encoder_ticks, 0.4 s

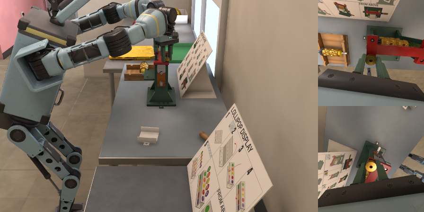R joints 133 17 -93 60 -76 101 -74, 605 -137 245, 0 0 -100, -88 -47 0, 29. L joints 133 4 -92 55 -74 100 -146, 581 26 246, 1 0 -100, -32 -95 0, 29. Torso joints 430. Base. Camera 315 -1651 762, 15 88 -45, 99 -16 0
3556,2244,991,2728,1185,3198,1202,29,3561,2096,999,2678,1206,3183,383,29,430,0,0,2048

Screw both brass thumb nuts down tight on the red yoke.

3575,2238,943,2722,1221,3174,1815,19,3568,2095,980,2675,1220,3174,702,40,431,0,0,2048
